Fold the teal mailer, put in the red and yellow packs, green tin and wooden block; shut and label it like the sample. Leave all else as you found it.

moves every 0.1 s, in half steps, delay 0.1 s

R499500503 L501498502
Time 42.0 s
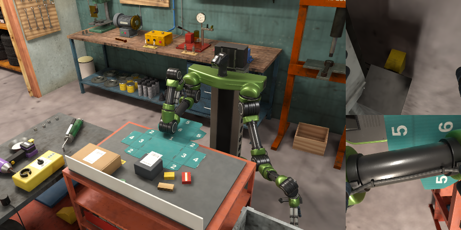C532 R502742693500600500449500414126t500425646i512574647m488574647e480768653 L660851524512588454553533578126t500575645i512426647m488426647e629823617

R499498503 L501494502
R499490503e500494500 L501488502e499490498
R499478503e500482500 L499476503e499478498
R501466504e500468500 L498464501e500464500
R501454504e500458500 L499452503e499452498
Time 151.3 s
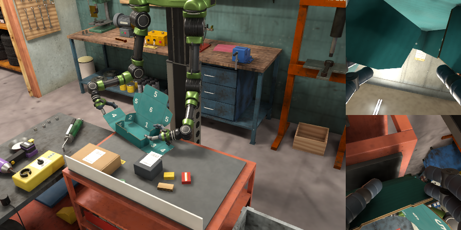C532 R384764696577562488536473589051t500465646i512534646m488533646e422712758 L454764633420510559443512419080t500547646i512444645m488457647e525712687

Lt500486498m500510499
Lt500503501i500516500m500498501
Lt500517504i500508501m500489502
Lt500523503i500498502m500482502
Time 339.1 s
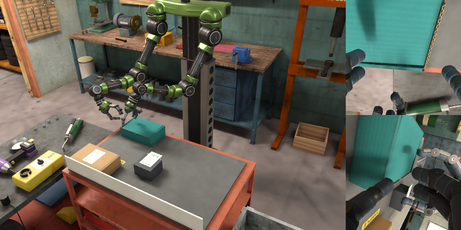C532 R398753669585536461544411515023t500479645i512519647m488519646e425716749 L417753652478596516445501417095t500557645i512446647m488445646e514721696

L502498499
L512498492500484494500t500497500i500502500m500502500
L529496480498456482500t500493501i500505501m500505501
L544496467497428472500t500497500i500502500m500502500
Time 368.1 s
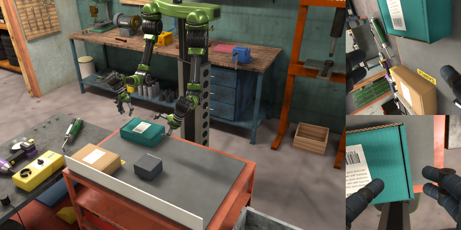C532 R411742661497600500417498556052t500465646i512534647m488534647e435719743 L470739609426552542529581449091t500555645i512447647m488447646e525727673

hold
Ri500505499
hold
Rt500499500m500501500
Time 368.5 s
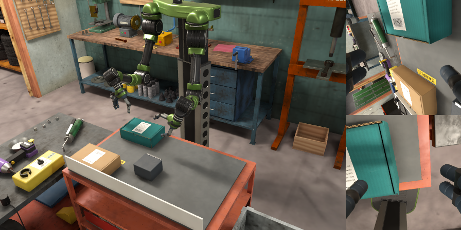C532 R406740666497600499418498557089t500446646i512553647m488552647e433719745 L470739609426552542529581449091t500555645i512447647m488447646e525727673

hold
hold
hold
hold
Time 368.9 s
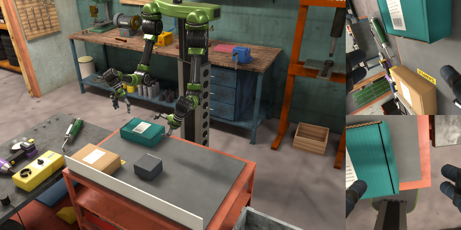C532 R406740666497600499418498557090t500446646i512553647m488553647e433719745 L470739609426552542529581449091t500555645i512447647m488447646e525727673

hold
hold
hold
hold
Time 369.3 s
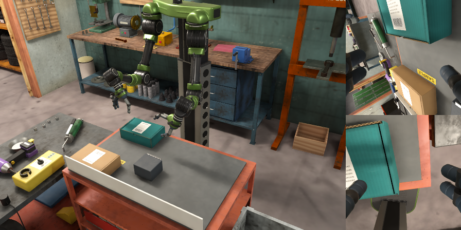C532 R406740666497600499418498557090t500446646i512553647m488553647e433719745 L470739609426552542529581449091t500555645i512447647m488447646e525727673

done
